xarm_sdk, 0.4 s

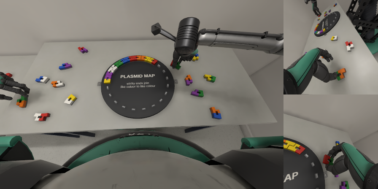R 444 -182 81, 0 0 -100, 78 -62 0, 24, tips 15 26 124, 24 65 126, 6 66 125, -10 42 56, -22 42 51. L 313 510 60, 1 -1 -100, -29 96 -1, 47, tips 15 -16 124, 23 -77 126, 6 -78 126, -10 -40 66, -21 -39 59. Base. Head -2 58. Camera 107 -3 444, 44 -2 -90, -4 -100 0
right.set_servo_cartesian([443.6, -182.3, 80.7, -180.0, -0.2, 51.7])
right.set_gripper_position(216)
right.move_thumb(14.9, 26.2, 124.1)
right.move_index(23.9, 65.3, 125.6)
right.move_middle(6.4, 66.0, 125.1)
right.move_ring(-9.8, 42.2, 56.0)
right.move_little(-21.9, 42.1, 50.7)
left.set_servo_cartesian([312.6, 510.5, 59.5, -179.4, 0.2, -163.2])
left.set_gripper_position(416)
left.move_thumb(15.2, -15.9, 124.5)
left.move_index(23.4, -77.5, 125.8)
left.move_middle(6.1, -78.3, 125.6)
left.move_ring(-10.0, -40.1, 65.7)
left.move_little(-21.5, -39.2, 59.5)
base.move(0.0, 0.0, 0.0)
head.move(-2.5, 58.3)

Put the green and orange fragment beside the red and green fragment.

right.set_servo_cartesian([485.3, -117.1, 59.7, -179.7, -0.3, 36.8])
right.set_gripper_position(87)
right.move_thumb(17.7, 48.3, 116.6)
right.move_index(22.1, 52.5, 121.8)
right.move_middle(6.2, 55.3, 121.2)
right.move_ring(-9.9, 42.4, 55.9)
right.move_little(-21.2, 41.4, 51.3)
left.set_servo_cartesian([307.2, 534.2, 42.2, -179.9, 0.4, -162.0])
left.set_gripper_position(414)
left.move_thumb(15.4, -16.4, 124.5)
left.move_index(23.4, -77.1, 125.8)
left.move_ring(-10.1, -40.1, 65.0)
left.move_little(-20.9, -39.2, 58.9)
base.move(-0.1, 0.0, 0.0)
